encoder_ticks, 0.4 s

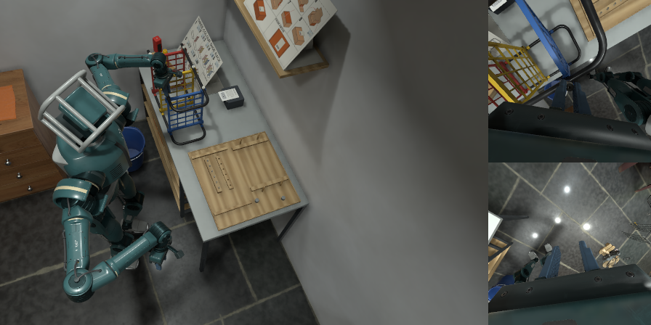R joints 116 70 -117 125 -95 94 -118, 367 -345 366, 3 -27 -96, -16 -95 26, 36. L joints 107 131 -93 129 90 -96 -13, 194 497 372, 16 -3 -99, -22 -98 0, 14. Torso joints 502. Base. Camera 537 -702 1854, 6 51 -86, 98 13 14
3366,2843,713,3470,965,3117,701,36,3266,3535,991,3521,3069,957,1896,14,502,0,0,2048

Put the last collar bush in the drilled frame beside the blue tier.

3366,2844,713,3470,965,3117,701,36,3260,3538,965,3518,3052,983,1891,0,502,0,0,2048
